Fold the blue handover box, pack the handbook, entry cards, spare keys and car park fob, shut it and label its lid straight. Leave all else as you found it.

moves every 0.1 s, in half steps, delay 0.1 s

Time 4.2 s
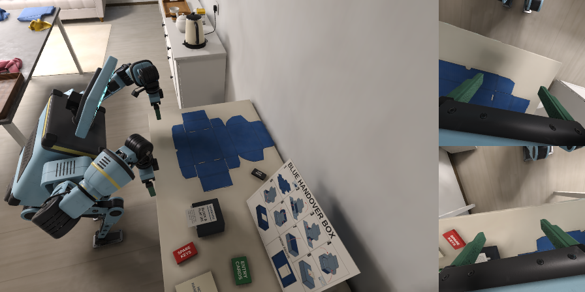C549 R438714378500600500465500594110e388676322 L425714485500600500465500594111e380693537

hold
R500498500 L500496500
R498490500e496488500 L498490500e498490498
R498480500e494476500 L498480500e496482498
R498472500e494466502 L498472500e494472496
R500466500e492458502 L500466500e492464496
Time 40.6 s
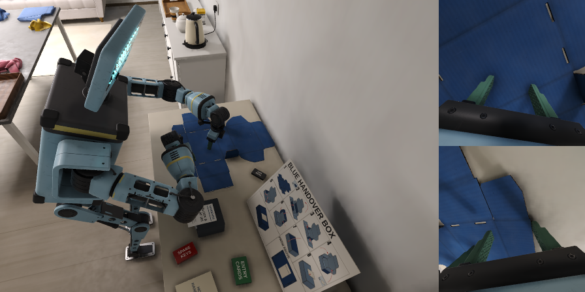C549 R467746430520596520407525473076e480698345 L497750465483598507538500592070e443694504

R518472505502500500500
R522468507506500500500
R526466509508500500500
R533466511508502500500
R539470512510502502500
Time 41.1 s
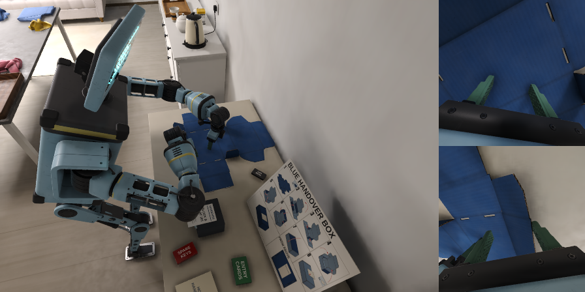C549 R470738431518595524407525472077e481694344 L497750465483598507538500593070e443694504

R543476514510500502500
R547486512506500504500
R547494512504500506479
R545504510506500506500
R540512508508500506472
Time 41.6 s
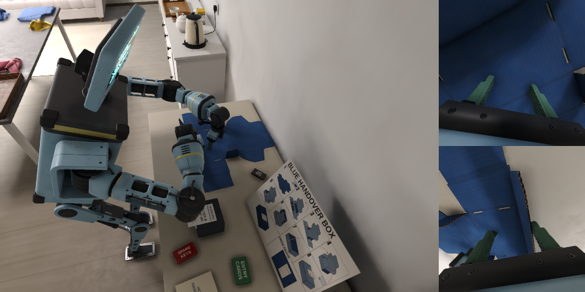C549 R479734434513595529406521473066e482691342 L497750465483598507538500593070e443694504

R538516506506500500500
R536516506504502494500
R534516506504502492500
R528518507502502492500
R524518505502502492500
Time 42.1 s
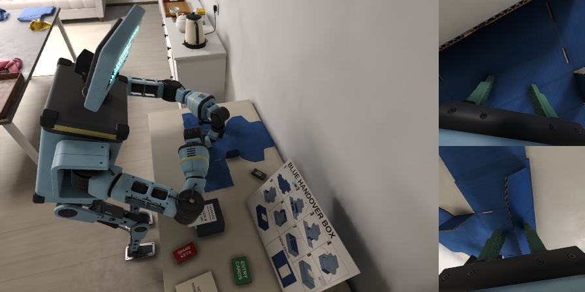C549 R488737436514593534406524474046e481693341 L497750465483598507538500593070e443694504

R520516505502500492500
R516514503502500494500
R512510503
R508508502
R502504500500500500500
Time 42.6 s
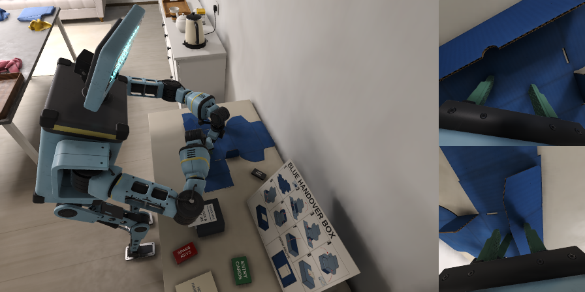C549 R490739437518592535407528475046e481694341 L497750465483598507538500593070e443694504

R492498498498500504500
R482490495496500510500
R472488491495498514500
R465492490495498514500e504488500
R461496490493498512500
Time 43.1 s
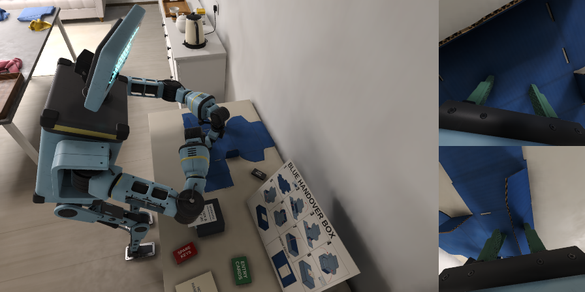C549 R485736435510594532406519473046e481693341 L497750465483598507538500593070e443694504

R461500490491498512500
R459502490486498509500
R461504490484500507500
R470506491488500505500
R480504493492500502500
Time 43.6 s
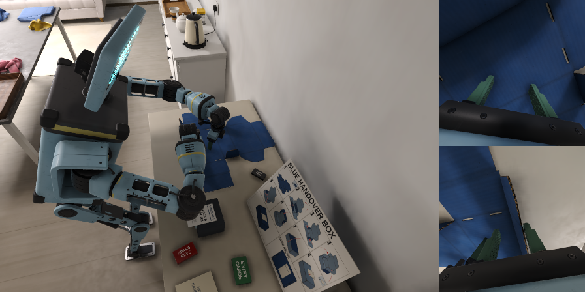C549 R475736432502598521405509471046e482691344 L497750465483598507538500593070e443694504

R492504496
R500502500
hold
hold
R500490500 L496504502
R500478498500500502511 L494484504500500502476
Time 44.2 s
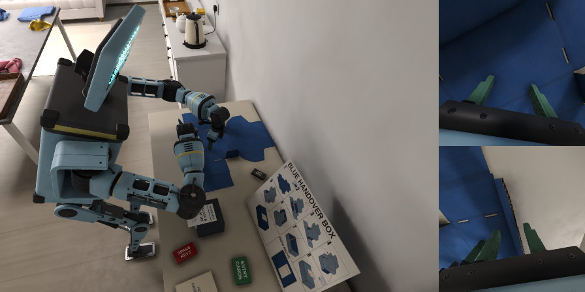C549 R473737431502598519405508471046e482691345 L497750465483598507538500593070e443694504

R498462494500504502500 L492452510500496500500
R494454490500512500500 L491426514500490498500e501456532
R496462490500530500500 L483436519502478496500e494452544
R500478492502546504500 L475458523502462494500e484476549
R502490492502558504500 L471474525500452492500e474496553
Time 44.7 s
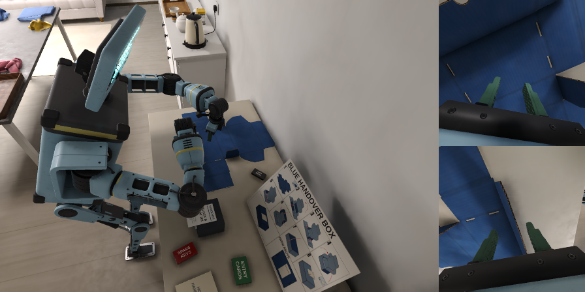C549 R472728430503598519403507478057e483687345 L495739468483598507533499595046e442687511

R502494490502564504500 L469480527500448492500
R500494490502566504500 L467482528500448490500
R502496490502566504500e500502502 L467482528502448490500
R502496492502566504500 L467480526502448490500e468484550
R504494490502566504500 L467482526500448492500e466476550
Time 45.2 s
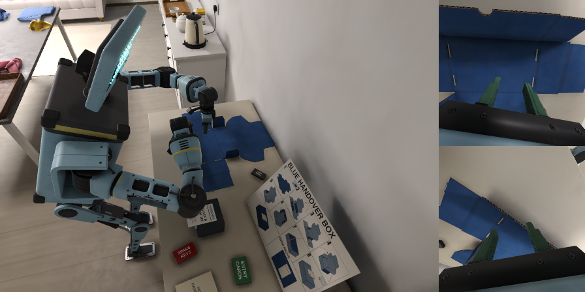C549 R472725427511598517408503540057e483689344 L486732475492600501482497598046e433687525

R502496490502566504500 L467482528500446492500e464486544
R502496490502566504500e504484506 L467482528500446492500
R502496490502566504500e508474504 L467482528500448490500
R504494490502566504500e508468504 L467484526502448490500
R502496490504566504500e506474502 L467484524502448490500
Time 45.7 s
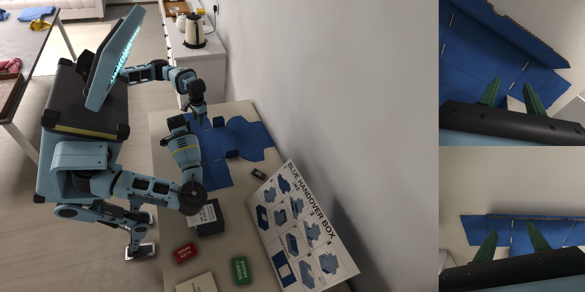C549 R473724424516598511449499586057e484686346 L477727482501600500437501578046e423684537

R503498488506566502500e506468496 L465488524502448490500
R503498486508564500500e502482496 L463494522500450490500
R503498488510564498500e500498496 L461496518499452488500
R503502488512564495500e500494494 L459502516501452488500
R505502486512564493500e502484494 L457504516501452486500
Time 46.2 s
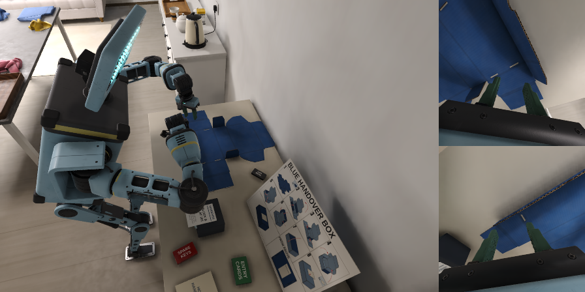C549 R474723421520598506509492599057e485681345 L467724488511599504409509540046e413684545

R505500486512564491500e502492494 L457504516501452486500
R503502486514564493500e498508498 L457504516501452486500
R505502486514564493500e496516500 L461502516501452486500
R505504486512564493500e498516504 L461506514501454488500
R506510490510556494500e498516506 L467512514502460490500
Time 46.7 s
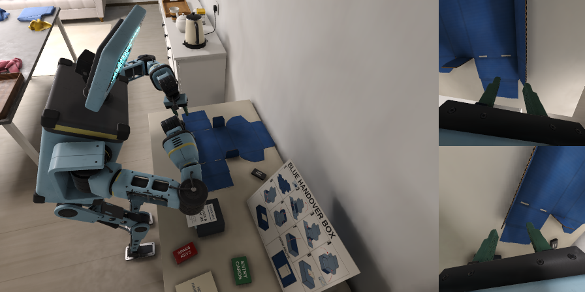C549 R475723417529596503563479575057e485681344 L455725492521597513402522496046e404685550

R508518494508544494500 L477522513502468492500
R512530495506528496500 L490532510500478494500
R512542499504514498500 L500544506500488496500
R514548501502506500500 L508548506
R514546503 L514546505
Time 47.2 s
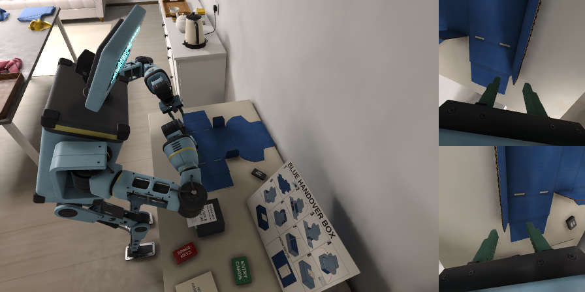C549 R478730416533594498583471547057e483687344 L450732495524595520409529471046e399689551

R510536504 L512536503
R506524502 L508522502
L502510500
hold
R500500500
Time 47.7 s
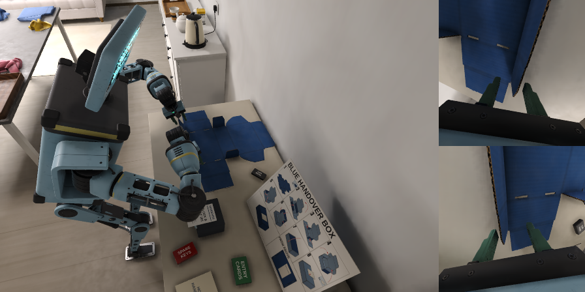C549 R480738416533594498584471546057e482691343 L452740496524595520409529471046e398693550

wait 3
R498500500
hold
R498498500
hold
hold
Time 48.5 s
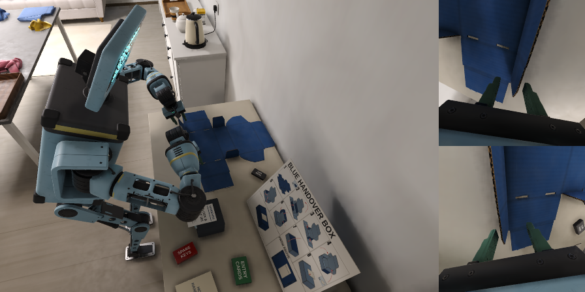C549 R480738416533594498584471546057e482691343 L452740496524595520409529471046e398693550

hold
R500500500500500500494 L500500500500500500494
hold
R500500500500500500494
L500500500500500500494
R500500500500500500494
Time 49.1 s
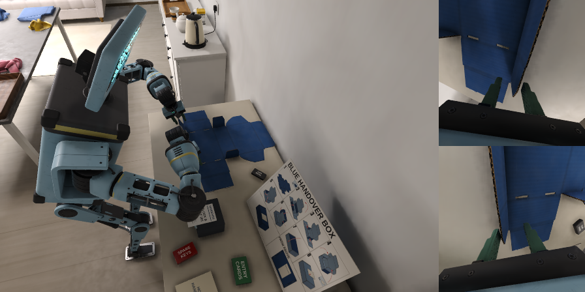C549 R480738416533594498584471546046e482691343 L452740496524595520409529471035e398693550

L500500500500500500494
R500500500500500500494
L500500500500500500494
R500500500500500500494
L500500500500500500494
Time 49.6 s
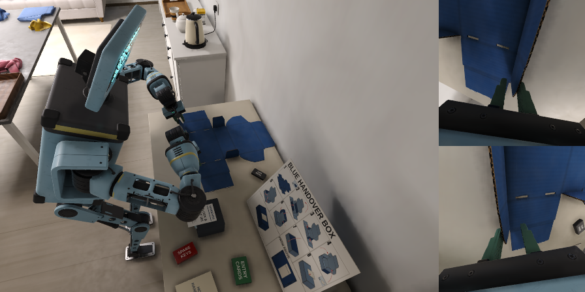C549 R480738416533594498584471546034e482691343 L452740496524595520409529471022e398693550

R500500500500500500494
L500500500500500500494
R500500500500500500494
L500500500500500500497
R500500500500500500494
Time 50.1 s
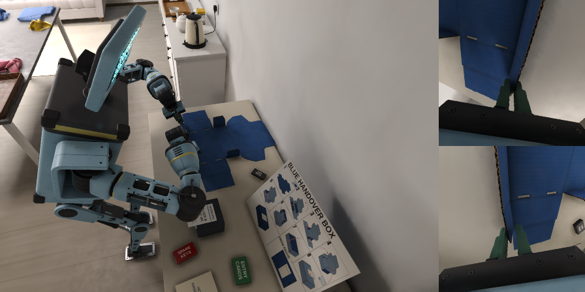C549 R480738416533594498584471546016e482691343 L452740496524595520409529471010e398693550

L500500500500500500497
R500502500500500500497
hold
R500500500500500500497
hold
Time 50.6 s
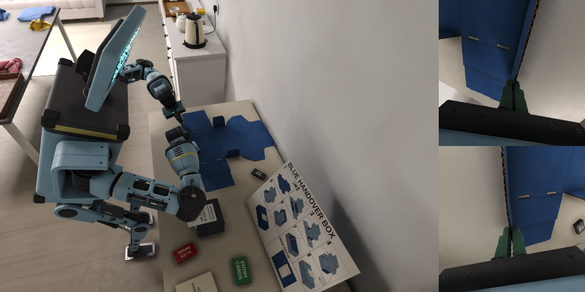C549 R480738416533594498584471546003e482691343 L452739496525595520409530471003e398693550

L500502500500500502504
hold
R500502500498498498500 L500502500502504500500
R500502500498494496504 L504500500506512500500
R502500500496488494500 L508500500510524500500
R506500500494480490500 L514496499516538497500
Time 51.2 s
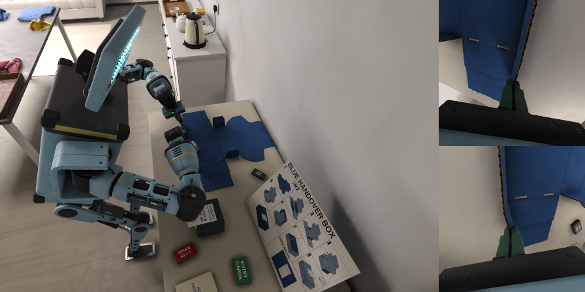C549 R480738416535594499583470547002e482691343 L453739496526594521408531475003e398692550

R510498502492470490500 L518496497520550499500
R514498505488462495500e506474500 L522494497520556503500
R519496513484454499500 L526496497518556509500
R521496517480446503500 L528498495515558513500
R521498521478444505500 L530500493515558517500
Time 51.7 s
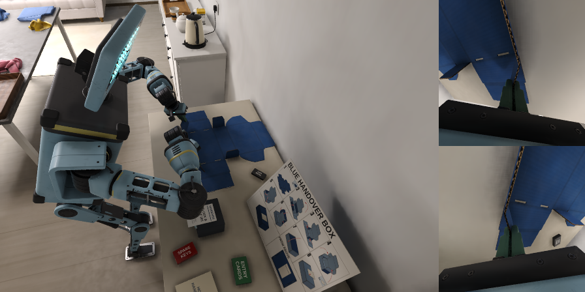C549 R483736419540592503559472576002e483686343 L459737495533592521408527527003e400690550

R519500523480442507500 L528500491513558517500
R517502523480442507500e507474516 L525502487513560515500
R515502525482442507500e507474514 L523504485511560516500
R511504526484440507500e505480514 L521506483509560516500
R509506528484440507500e505484516 L519506483509560514500
